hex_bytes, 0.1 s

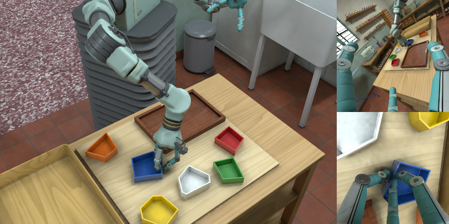R -28 1000 784, -23 91 -34, -97 -23 5, 5, tips 0 -14 147, 7 4 148, -7 4 148. L 239 742 1346, -37 7 -93, -92 12 37, 142, tips 0 82 147, 71 -41 147, -71 -41 147. Base. Camera 1038, 0 69 72, 100 0 0

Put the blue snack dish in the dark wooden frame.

800800800800800800FF580087D7B47667A578389B7A6783800800800800800800000800800800800800800800800800800800800
